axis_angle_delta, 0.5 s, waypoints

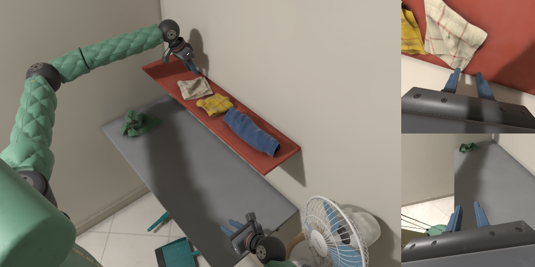R 581 37 156, -6 84 -53, 100 7 0, 28. L 833 632 373, 38 -21 -90, 5 98 -21, 37. Base. Camera 208 -330 1164, 39 57 -72, 82 -57 0

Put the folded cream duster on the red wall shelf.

right position: 0.0 0.0 0.0
left position: -0.6 -3.5 0.3; rotation: 0.61 0.76 0.21 13.4; gripper: 5.2
base: 0.0 0.0 0.0
